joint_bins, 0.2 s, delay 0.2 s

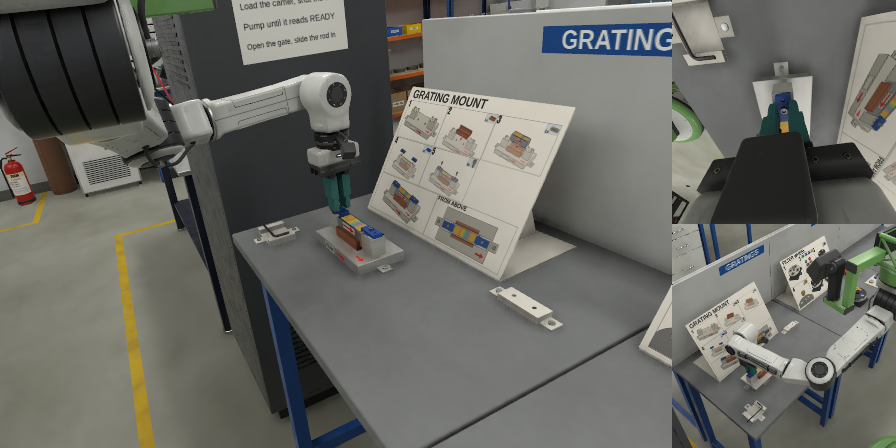R joints -96 69 83 79 -68 -93 -86, 649 429 82, 0 0 -100, 97 25 0, 16. Torso joints 485. Base. Camera 425 -443 447, 21 88 -42, 95 -28 -11

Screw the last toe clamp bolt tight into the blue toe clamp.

128 124 123 129 133 124 87 43 128 128 128 128
